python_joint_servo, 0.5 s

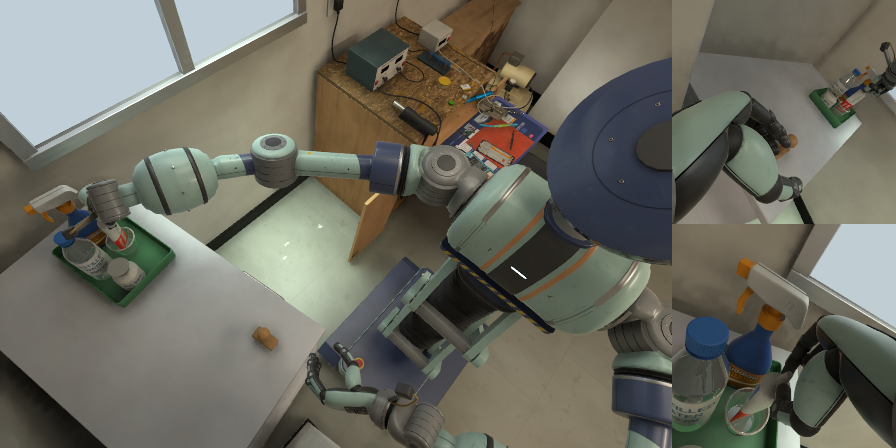R joints 80 57 -66 42 36 -80 79, 587 -744 1014, 11 -8 -99, -5 -100 7, 1, tips 18 34 106, 19 56 108, 7 45 63, -10 43 56. L joints 83 25 -96 110 57 -23 110, 447 -164 1028, -41 -81 -41, -91 36 20, 36, tips 15 -21 124, 21 -72 126, 4 -72 125, -12 -73 121. Torso joints 410. Camera 557 -120 1785, -39 -27 -88, -68 72 8
right.servo_j([1.403, 0.998, -1.152, 0.733, 0.629, -1.402, 1.382])
right.gripper.move(0.001)
right.move_thumb(0.018, 0.034, 0.106)
right.move_index(0.019, 0.056, 0.108)
right.move_middle(0.007, 0.045, 0.063)
right.move_ring(-0.010, 0.043, 0.056)
left.servo_j([1.450, 0.441, -1.668, 1.919, 1.001, -0.399, 1.928])
left.gripper.move(0.036)
left.move_thumb(0.015, -0.021, 0.124)
left.move_index(0.021, -0.072, 0.126)
left.move_middle(0.004, -0.072, 0.125)
left.move_ring(-0.012, -0.073, 0.121)
torso.move(0.410)

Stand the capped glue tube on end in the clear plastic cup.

right.gripper.move(0.016)
right.move_thumb(0.017, 0.023, 0.107)
right.move_index(0.016, 0.069, 0.108)
right.move_middle(0.007, 0.044, 0.068)
right.move_ring(-0.010, 0.041, 0.061)
left.move_index(0.021, -0.072, 0.125)
